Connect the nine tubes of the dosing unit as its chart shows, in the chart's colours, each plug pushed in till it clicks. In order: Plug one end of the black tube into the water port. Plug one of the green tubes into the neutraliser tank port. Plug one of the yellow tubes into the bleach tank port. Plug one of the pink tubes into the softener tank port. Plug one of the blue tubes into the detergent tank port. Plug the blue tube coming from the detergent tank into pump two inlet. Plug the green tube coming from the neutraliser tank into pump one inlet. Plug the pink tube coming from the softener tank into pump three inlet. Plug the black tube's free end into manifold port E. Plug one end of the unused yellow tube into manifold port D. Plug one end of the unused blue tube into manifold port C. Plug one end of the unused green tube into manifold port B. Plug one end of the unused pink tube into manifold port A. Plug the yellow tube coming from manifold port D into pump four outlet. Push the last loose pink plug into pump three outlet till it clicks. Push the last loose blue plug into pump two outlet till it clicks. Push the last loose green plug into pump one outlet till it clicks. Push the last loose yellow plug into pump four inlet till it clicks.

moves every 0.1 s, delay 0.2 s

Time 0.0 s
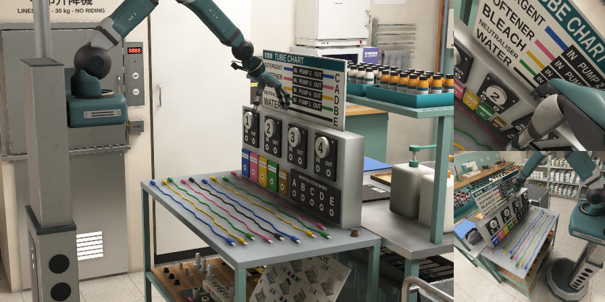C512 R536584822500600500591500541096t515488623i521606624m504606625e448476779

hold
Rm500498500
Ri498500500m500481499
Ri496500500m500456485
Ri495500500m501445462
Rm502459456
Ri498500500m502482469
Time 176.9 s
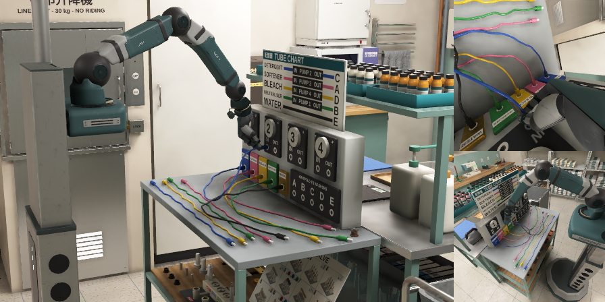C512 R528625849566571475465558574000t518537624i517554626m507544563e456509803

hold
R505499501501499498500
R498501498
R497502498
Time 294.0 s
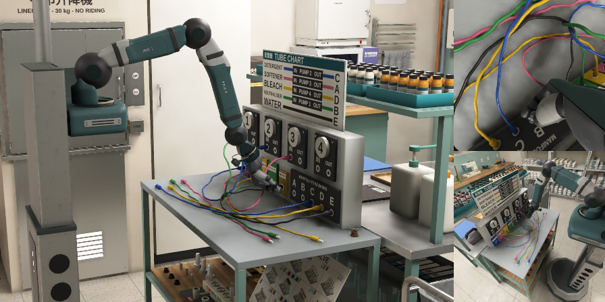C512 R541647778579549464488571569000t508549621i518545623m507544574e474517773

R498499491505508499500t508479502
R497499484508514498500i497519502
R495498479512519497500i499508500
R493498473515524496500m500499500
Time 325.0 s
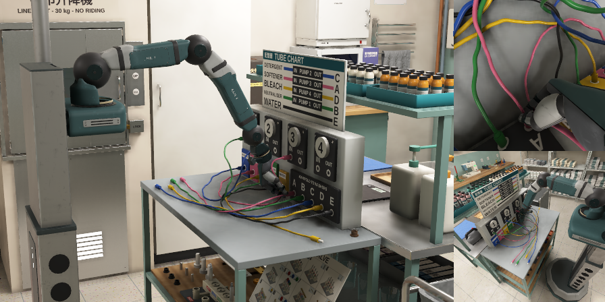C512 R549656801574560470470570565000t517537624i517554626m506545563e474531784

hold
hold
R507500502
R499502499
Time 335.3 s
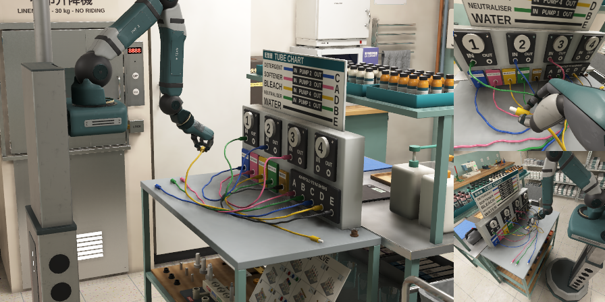C512 R483621814498582557595520475002t517535624i517559625m507545563e449486787

R549494446501523507500
R550494446501522507500
R549494445502521506500
R549494446502520505500
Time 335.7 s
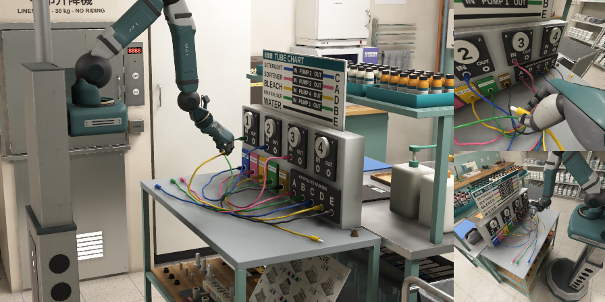C512 R503618794508581558579530447002t517535624i516559625m507545563e452483772

R549494446502519505500
R549495447502518506500
R548497449503517505500
R544500456502514504500
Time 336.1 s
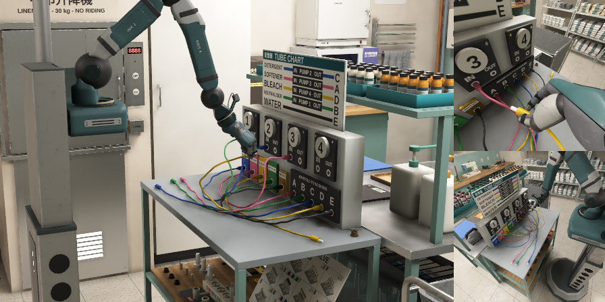C512 R521616776516580558562537431002t517535624i516559625m507545563e456485761

R540502462502511502500
R538504468501509501500
R538507471501508501500
R538509473501507501500
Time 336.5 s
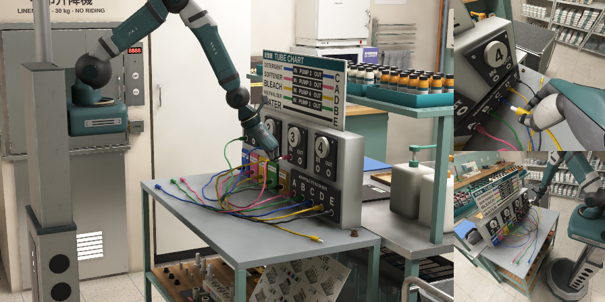C512 R541617760523579557546542422002t517535624i516559625m507545563e462491754

R538510474501507501500
R537509477501506500500
R535509481501505500500
R530508488501504500500
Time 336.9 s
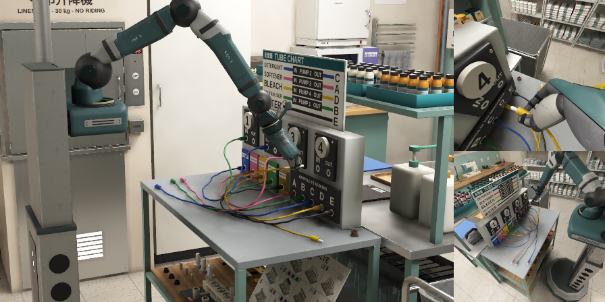C512 R557621750527578556538545419002t517535624i516559625m507545563e469502749

R525508495
R520506501501501500500
R516505504
R509503503
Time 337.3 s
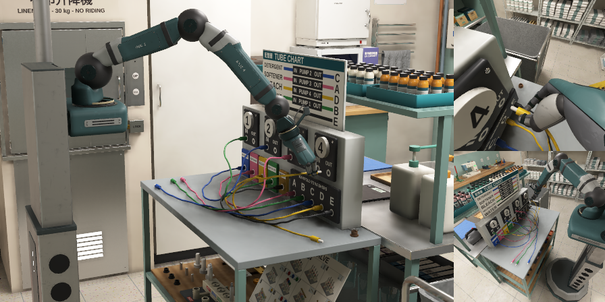C512 R568624749528578556536546419002t517535624i516559625m507545563e474512748

Rt501523491i504477490
R500500500500500499500t501520492i504479491
Rt500513496i501486495m500501499
Rt500511496i499488495
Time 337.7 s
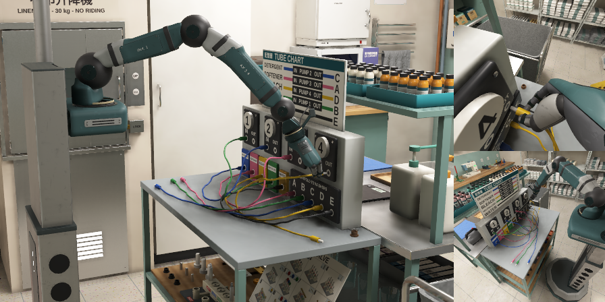C512 R569625749528578556536546419002t517535624i519559625m507545563e475514749

hold
Rt501512496i502488496
hold
R501499500
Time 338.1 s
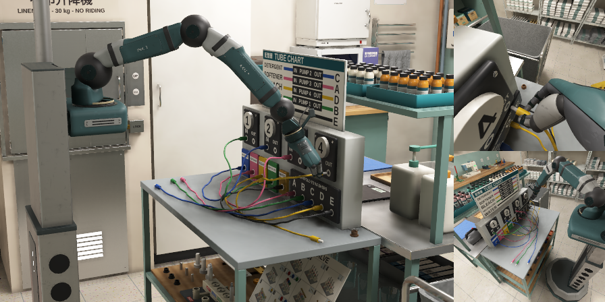C512 R569625749529577556536546419003t517534624i516559625m507546562e475514749

R503499500499498502500
R504499501498496503500
R504500502498496502500
R504500502499497501500
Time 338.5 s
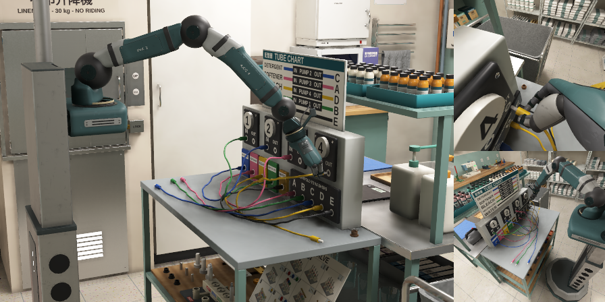C512 R570624750525579556537546419003t518534624i516559625m507546562e475515749

R504500502
R504500501
R504500501
R504499502
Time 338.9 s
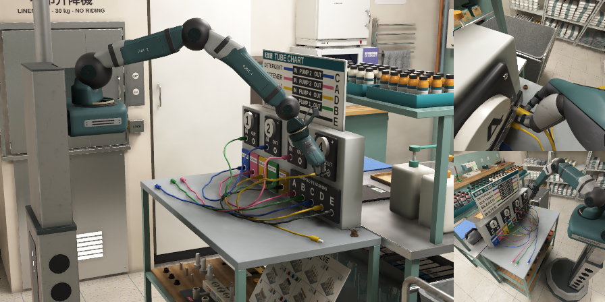C512 R572625750523579556539545420003t518534624i516559625m507546562e476517749

hold
Rt501513496i502487496m500499501
Rt501516494i502484494
Rt501519493i503482493
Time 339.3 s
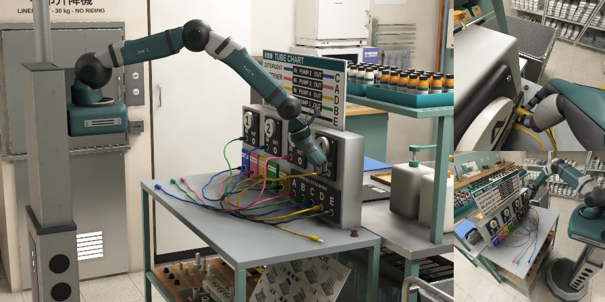C512 R572624751523579556539546420003t517534624i516559625m507545562e476517749

Rt502524491i504477490
R502500501t502526489i505474488
R503500502t502527488i504473486
Ri503472486
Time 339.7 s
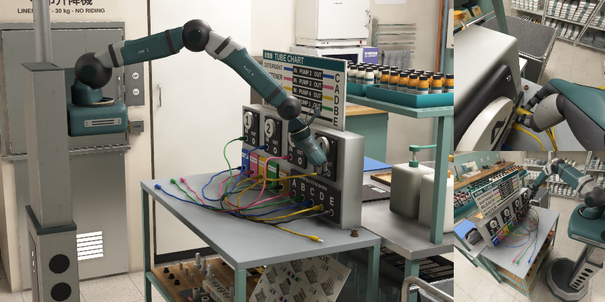C512 R573624750523579556539546420002t517535624i517559625m507545563e476518749

Rt504527488i505473487
R502500502500499500500
R503500503
R504500503
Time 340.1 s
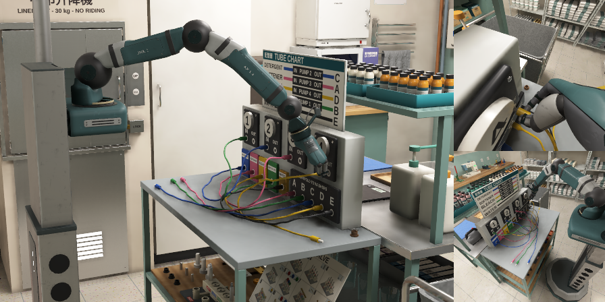C512 R573624751523579556539546420002t517535624i516559625m507545563e476518749

R505500504
R506500504
R507500505
hold
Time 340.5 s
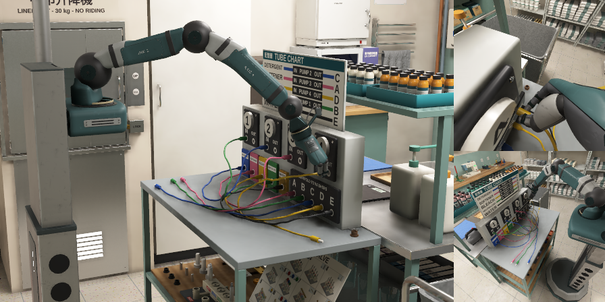C512 R574624751522579556539546420002t517535624i516559625m507545563e476519750

hold
hold
R502500501t502521492i504479491
R500499499500500500500t501507498i501493498
R499500499500501499500t500499500i500501500
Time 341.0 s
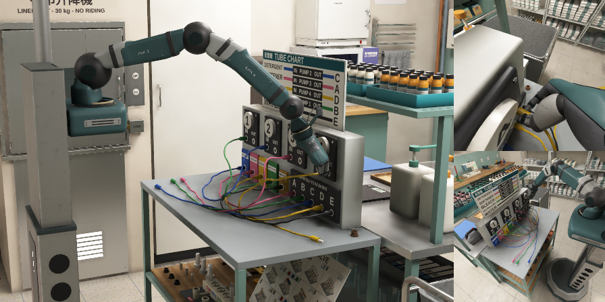C512 R574624752522579557539546420002t517535624i516559625m507545563e476519750

R497500499t500497500i500503500
R494501498501502497500t500496500i500504500
R491502497501504496500
R490502497501504496500i500501500
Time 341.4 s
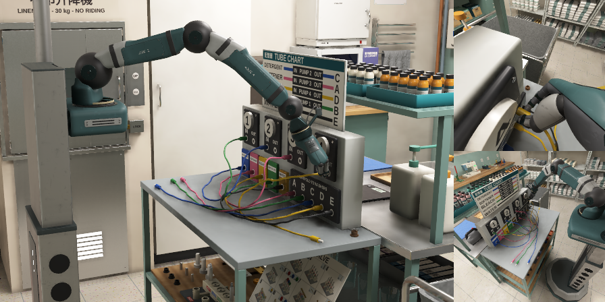C512 R573624751524579556539546420006t517533624i516562625m507545563e476517749

R492501497501503497500t499498500m500499505
Ri499500500m500498507
Rt498499500i499501500m500499508
R500500500
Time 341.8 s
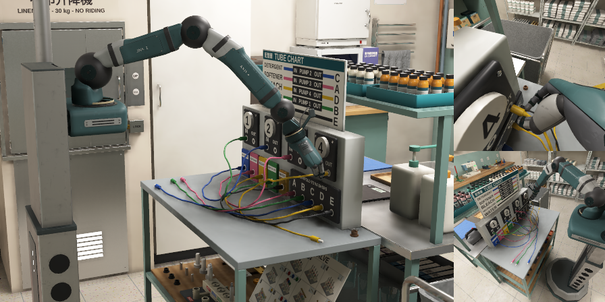C512 R570625750531577556537545419009t517530624i516564625m507544565e475514749

Rm499501504
Rt500505500i501495500m499501503
Rt500505500
R500501500t500505500i501495500
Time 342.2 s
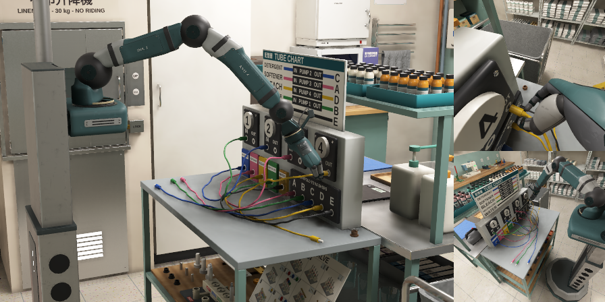C512 R570625750531577556537545419010t515529624i515565625m506543572e475514749

Rt500504500i500495500m500500501
Rt500504500i500495500
Rt500499500i500495500
hold
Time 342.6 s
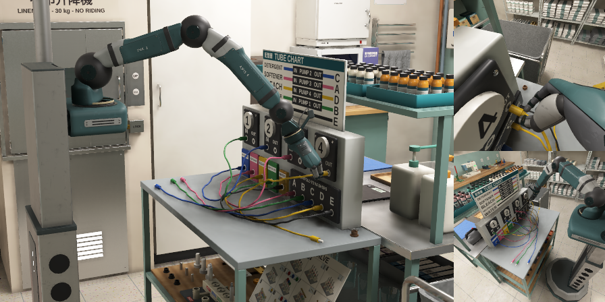C512 R570625750531577556537545419001t515535625i516558626m506544574e475514749

Rt501513496i502488496m500500498
Rt502522492i504481491m500500497
Rt502519494i503484493m500500497
Rt501519493i501482492m500500497
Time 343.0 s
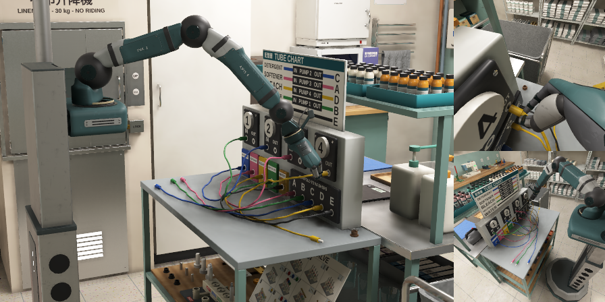C512 R570625750531577556537545419000t515536624i516555626m506544573e475514749

Rt500522491i499479490m500500497
Rt502523490i503477489m500500497
Rm500500497
Rm500500497
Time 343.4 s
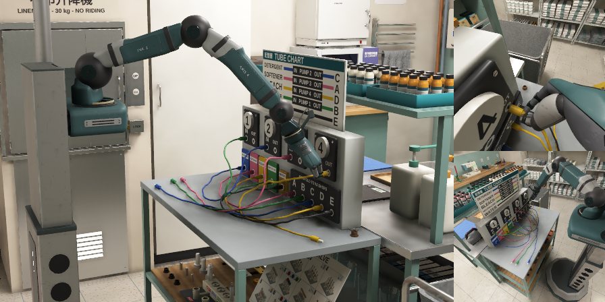C512 R570625750531577556537545419000t515538624i516556625m506544569e475514749

Rt503519493i504481492m500500497
Rt502516494i503484493m500500497
R501499501m500500497
R503499501
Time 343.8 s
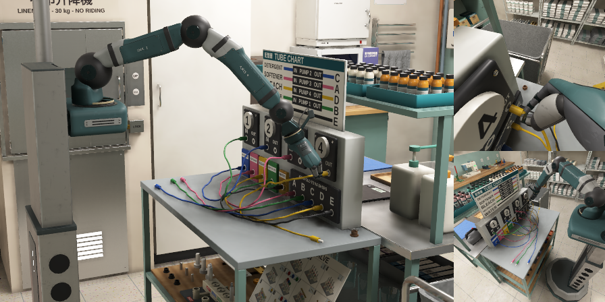C512 R570625750531577556537545419000t515538624i516556625m506544565e475514749

R505498503m500501498
R507498505500499499500t503519493i504479492
R508498507t504523491i505476489
R510498508500499499500t504526489i505473487
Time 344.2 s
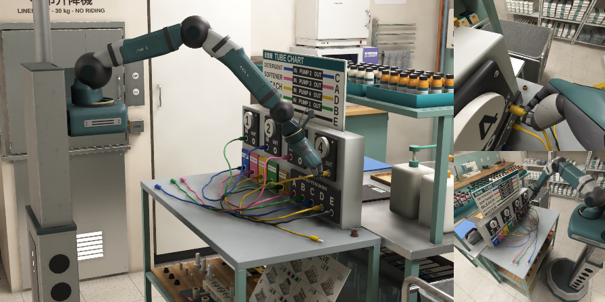C512 R570625750530577556537545419000t514538624i516557625m506545563e475515749

R512498509t505529486i506469484
R514497511500498499500t506532484i507466481
R514497512t506533483i507465480
R511497512
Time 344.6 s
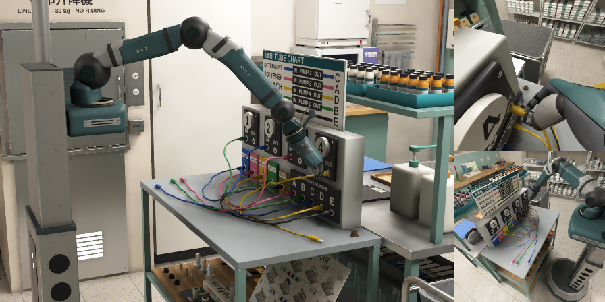C512 R571624751530577557537545419000t513539624i516557626m506545563e475516749

R511497513
R511497513
hold
hold
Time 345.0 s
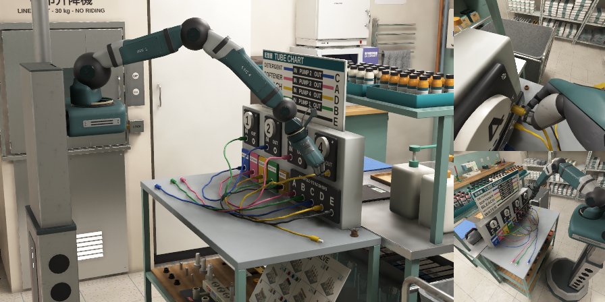C512 R572624751529577557537546419000t513541623i516558626m506545563e475516750

R504500506
R498502499500501498500
R498502499
R498502500
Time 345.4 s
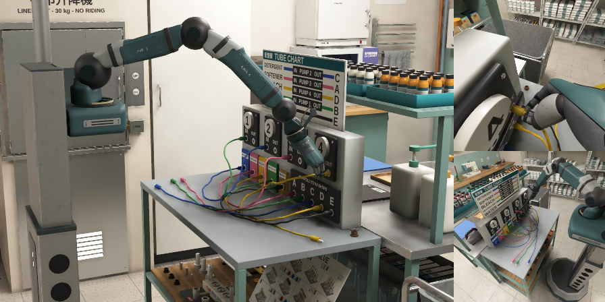C512 R571625751530577557537545419000t513540623i516557626m506545563e475515749

R499501500
R499501500500500500500
hold
Rt504523489i505473487m500500502
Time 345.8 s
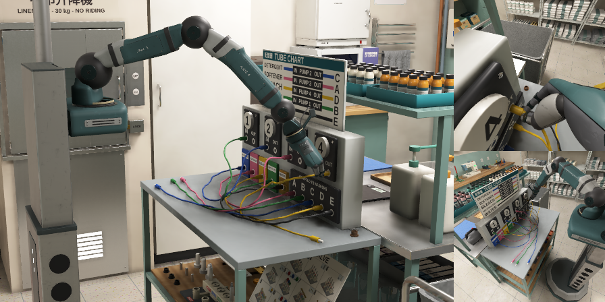C512 R571625750531577556537545419000t514540624i516557626m506545563e475515749

R499499498t502504497i501492496m500499505
R498493495t501491500i499506499m500497508
R495484491500501500500t501490501i499509500m500499508
R489475488500502500500t500490501i499511501
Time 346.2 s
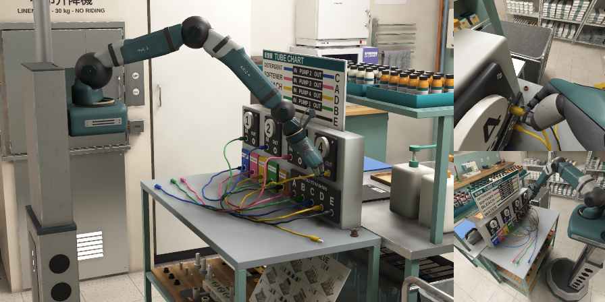C512 R571623749531577556536545418000t515535623i516557624m506543569e475514749

R481472489500502500500t500495501i499506501m500501503
R470472496499501499500i500501500m500500502
R459477505499498498500
R455495524498493497500t500501500i500499500
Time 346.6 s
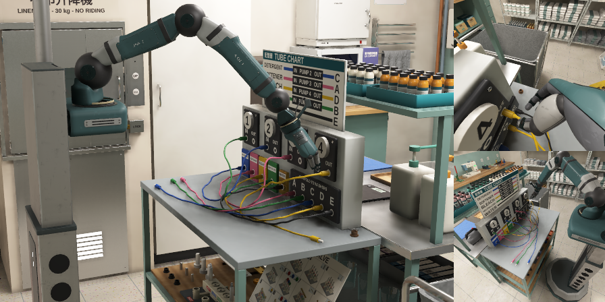C512 R563613745533576555535544418012t515528625i515566626m506544573e468502747

R457513543497489496500
R460518554497486496500
R461513557497485495500
R459507559497484494500
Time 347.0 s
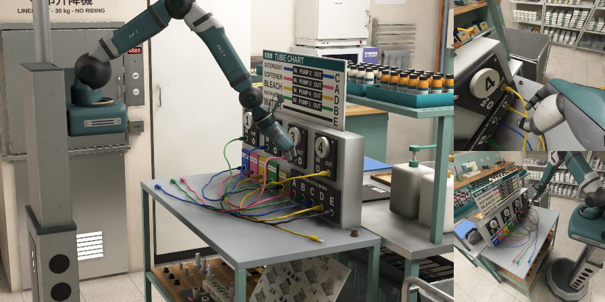C512 R543616762529577557551538423010t515529625i515565626m506543574e463492753

R458505559497483494500
R458504560497482494500
R459505560498482494500
R459504560498481494500
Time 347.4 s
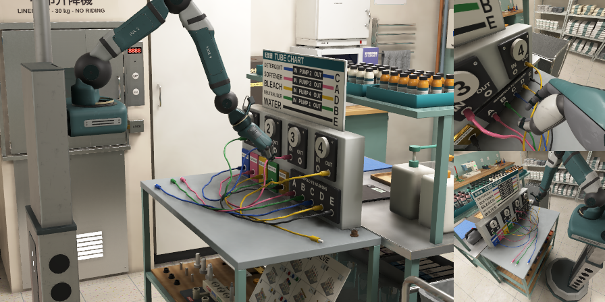C512 R525618786522577560572529437010t515529625i515565626m506543574e459489764

R458503560498481494500
R458503561498480494500
R459504561499480494500
R458504561499479493500
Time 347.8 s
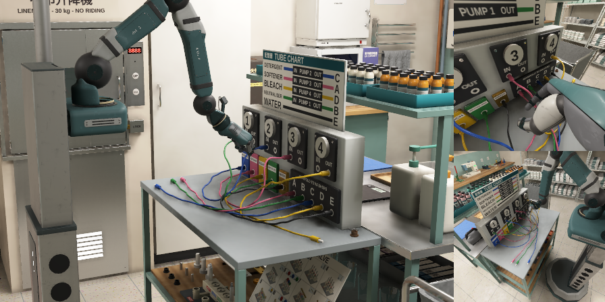C512 R509619806513578562587521455010t515529625i515565626m506543574e456489777

R458503561500479493500
R457503561500479493500
R457503561500479493500
R458502560501480494500
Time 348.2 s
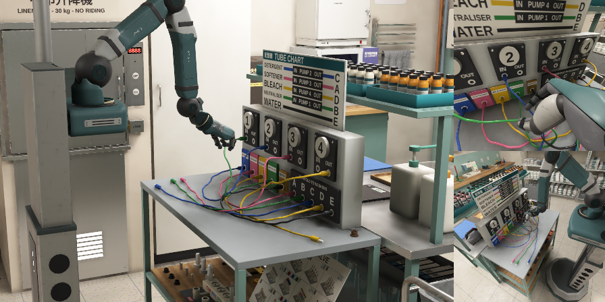C512 R489621833501578563599510487010t515529625i515565626m506543574e451491792

R459502559501481494500
R463503554501483495500
R467507547501485497500
R474518538501489498500
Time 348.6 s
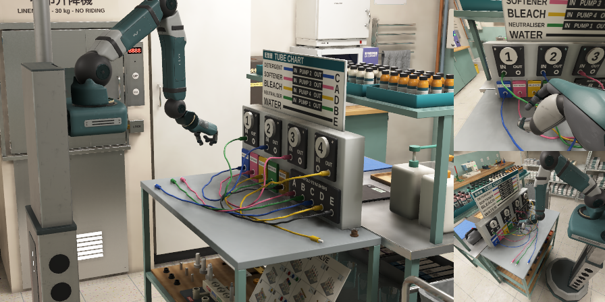C512 R473622855491578562599501513010t515529625i515565626m506543574e443495806

R480530529501492499500
R485539522501494500500
R488542517500496500500
R490544514500496500500
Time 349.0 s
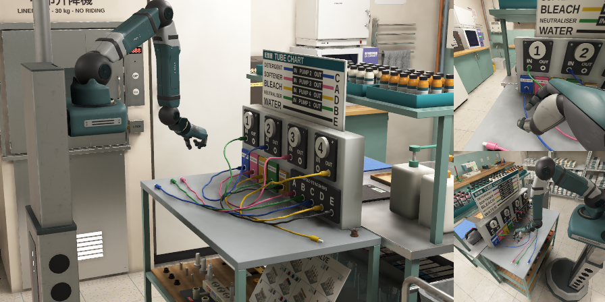C512 R465633865485577562597500523010t515529625i515565626m506543574e441506817

R491544512500497500500
R490541513500497500500
R489535515500496500500
R488525516500496500500
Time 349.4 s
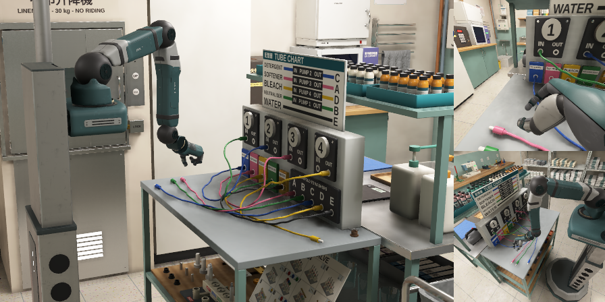C512 R461651871482578561596500528010t515529625i515565626m506543574e441524825

R489514514500497500500
R494505509500498500500
hold
R500500500
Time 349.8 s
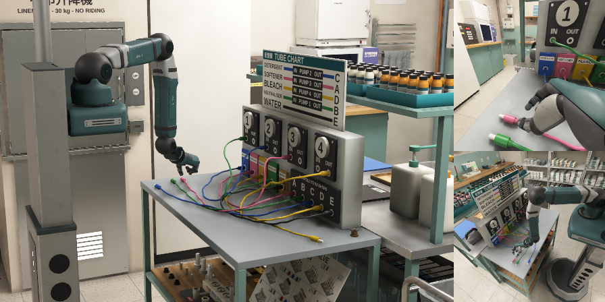C512 R456658876479578560594500533010t515529625i515565626m506543574e438531828

hold
R500501500
R498506505500499500500
R497512510500498500500
R496516512500498500500
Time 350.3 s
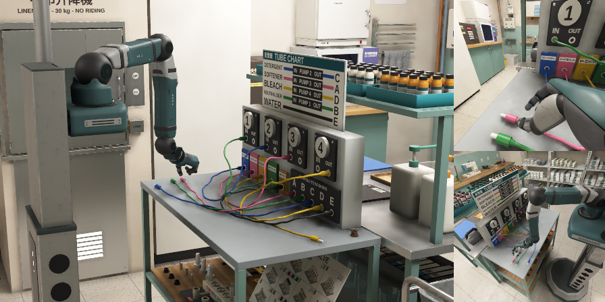C512 R456659877479578560594500533010t515529625i515565626m506543574e438532828

R496516512500498500500
R496512510500498500500
R497508507
R499506505500499500500
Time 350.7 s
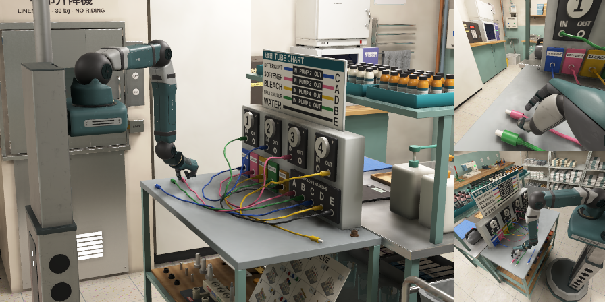C512 R454665882477578559593500536010t515529625i515565626m506543574e436539830

R499506503
R499505502
hold
Rt498499500
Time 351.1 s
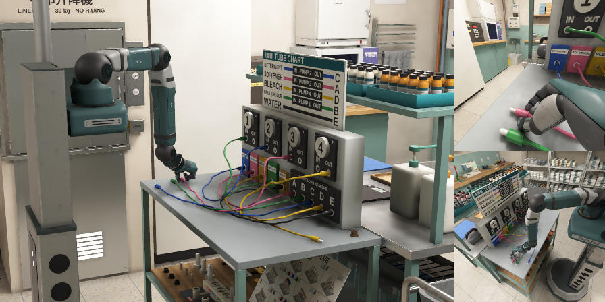C512 R454666883477577559593500537010t517529624i516564625m506543574e436541831

Ri499501500
Rt498504500i500496500
hold
Rt498505500
Rt498505500i500495500
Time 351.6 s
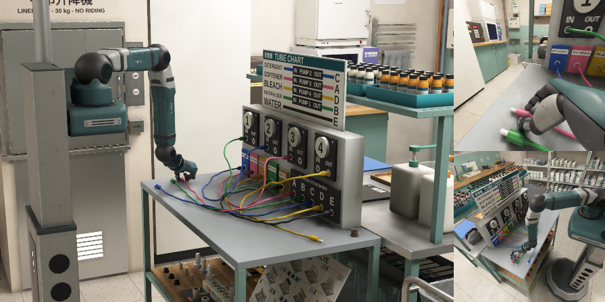C512 R454666884477577559593500537007t517531625i516562626m506543574e436541831

Rt498506500i500495500
Rt498502499i500498499
Rt499511496i501489496m500500499
Rt500522491i503479491m500500497
